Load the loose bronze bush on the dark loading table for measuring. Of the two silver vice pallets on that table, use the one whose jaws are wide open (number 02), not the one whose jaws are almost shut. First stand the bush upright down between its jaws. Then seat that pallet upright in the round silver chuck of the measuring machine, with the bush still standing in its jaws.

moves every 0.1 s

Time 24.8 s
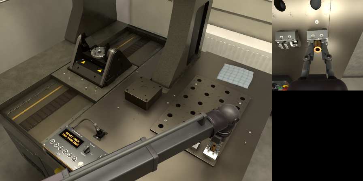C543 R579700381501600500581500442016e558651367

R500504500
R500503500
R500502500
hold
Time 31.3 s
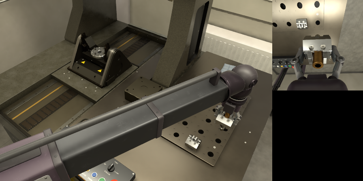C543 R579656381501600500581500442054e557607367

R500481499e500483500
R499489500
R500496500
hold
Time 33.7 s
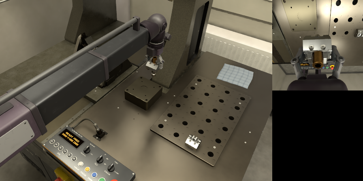C543 R516651453501600500581499442054e504602429

R465499541
R465499541
R466499541
R465499542
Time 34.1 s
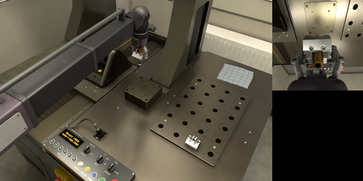C543 R500651471501600500581499442054e490602446

R465499541
R465499541
R466499541
R466499541
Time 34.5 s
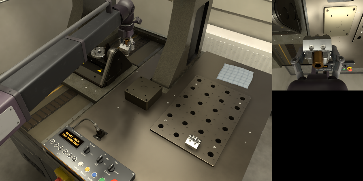C543 R485651489501600500581499442054e477602463

R465499542
R465499542
R465499541
R465499541
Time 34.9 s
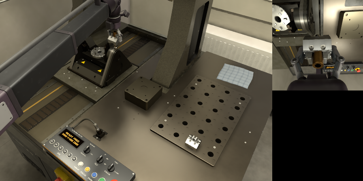C543 R469651507501600500581499442054e463602481

R465499541
R465499541
R465499541
R466499541
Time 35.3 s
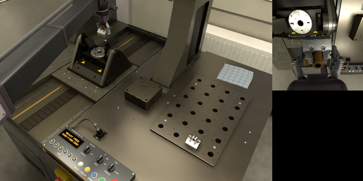C543 R453651525501600501581500442054e449602498

R469499537
R473499531
R481499522
R489499513
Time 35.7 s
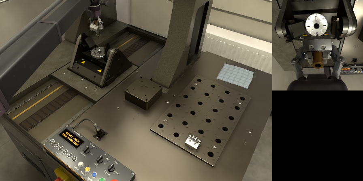C543 R442651538501600501581500442054e438602512

R496499505
R499499501
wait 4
R500499499
hold
R500499499
hold
hold
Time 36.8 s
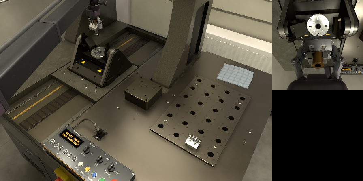C543 R442651538501600501581500442054e437602513

R500501499e500504501
R500507499e500509501
R500515499e500516501
R500522500e500520501
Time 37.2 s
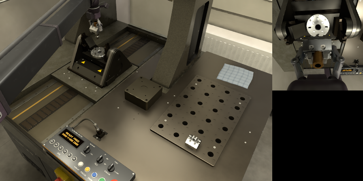C543 R442655538501600501581500442054e437605513

R500527500e500522501
R500526499e500522501
R500525499e500522501
R500526499e500522501
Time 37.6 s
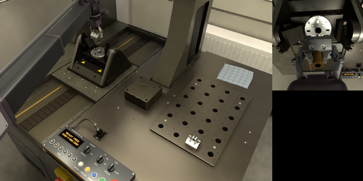C543 R442666538501600501581500442054e437615513

R500526500e500522501
R500525500e500522501
R500520499e500522501
R500512499e500515501
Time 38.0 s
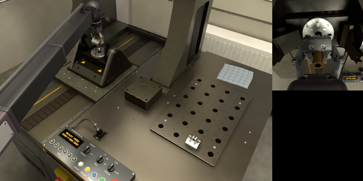C543 R442675538501600501581500442054e437625513

Re500506501
hold
hold
hold
R501500499
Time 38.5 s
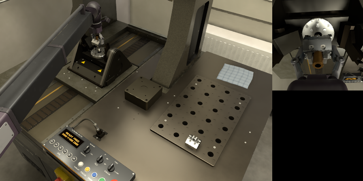C543 R442675538501600501581500442054e437626513

R501499498
R501499498
hold
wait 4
R500500500
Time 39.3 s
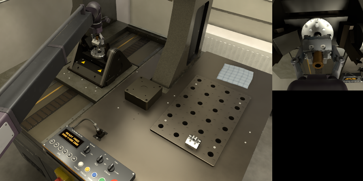C543 R442675538501600501581500442054e438626513

R500501500
R500502499
R500502499
R500502499
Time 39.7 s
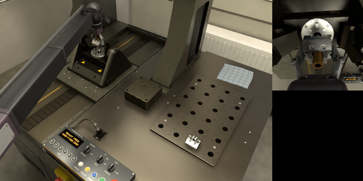C543 R442676538501600501581500442054e438627512

R500502500
R500503500e500505501
R500503500e500506501
R500503499e500506501
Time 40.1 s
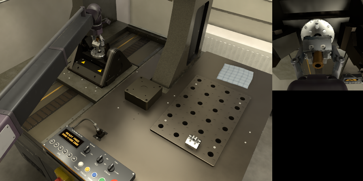C543 R442678538501600501581500442054e438629513

R500503499e500506501
R500504499e500506501
R500504500e500507501
R500504500e500507501
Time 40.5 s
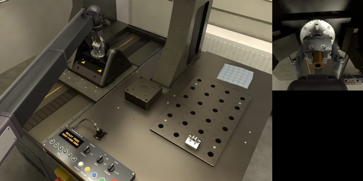C543 R442680538501600501581500442054e438631513

R500504499e500507501
R500504499e500507500
R500504499e500507501
R500504500e500507501
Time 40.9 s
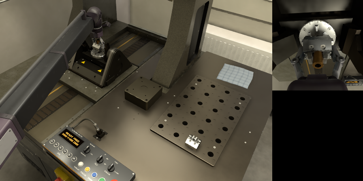C543 R442682538501600501581500442054e438633513

R500504500e500507501
R500504499e500507501
R500504499e500506501
R500503499e500506501
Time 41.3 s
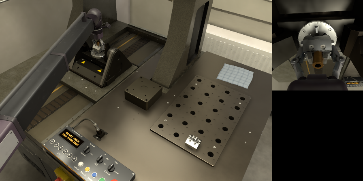C543 R442684538501600501581500442054e438635513

R500503500e500505501
R500503500e500505501
R500503499e500505501
R500502499e500504501
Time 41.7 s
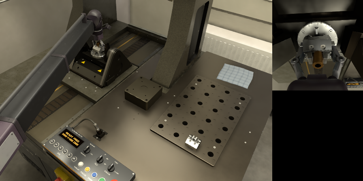C543 R442686538501600501581500442054e438637513

R500501499e500504501
R500501500e500503501
R500501500e500503501
Re500503501
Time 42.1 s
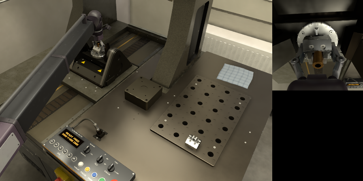C543 R442687538501600501581500442054e438638513

hold
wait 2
R500501499499500500515
R500501499499500500512
R500501500500500500500
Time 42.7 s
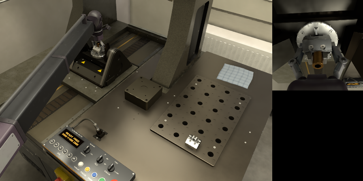C543 R442687538501600500581499442065e438638513

hold
hold
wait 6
R500499500
R500495500e500495501
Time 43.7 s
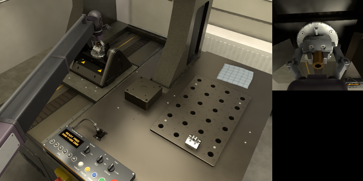C543 R442687538501600500581500442066e438638513

R500487500e500488501
R500480500e500481501
R500474500e500478501
R500471500e500478500
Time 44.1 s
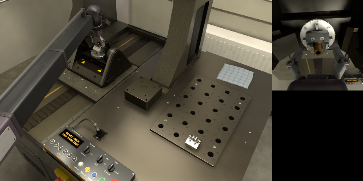C543 R442678538501600500581500442066e438631513

R501472500e500478500
R501471500e501478500
R500472500e500478500
R500471500e500478500
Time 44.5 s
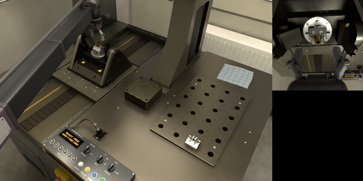C543 R442668538501600500581500442066e438621513

R500472500e500478500
R500472500e500478500
R500474500e500478500
R500481500e500481500
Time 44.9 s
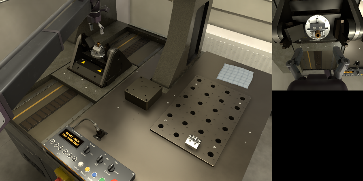C543 R442658538501600500581500442066e438611513

R500490500e500490500
hold
hold
hold
